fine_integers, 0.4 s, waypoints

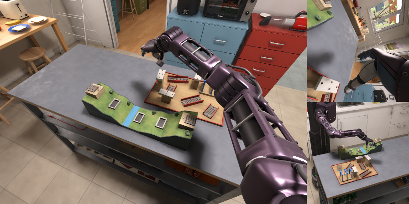R 714 -143 216, 41 -22 -89, 68 72 14, 81, tips 13 -11 103, 20 89 104, 5 90 105, -9 34 56, -18 33 50. Base. Head -12 49. Camera 128 -19 602, 64 -14 -76, -21 -98 0
71399,-14275,21574,10220,24585,-598,8060,1269,-1055,10324,1973,8901,10427,548,8961,10528,-860,3384,5571,-1814,3303,5031,0,0,0,-2147,8604

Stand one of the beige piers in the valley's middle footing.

70430,-18135,18775,6511,25641,-1719,8060,1252,-1034,10330,1925,8898,10427,550,8962,10529,-864,3399,5562,-1783,3280,5044,2,9,1,-2160,8605
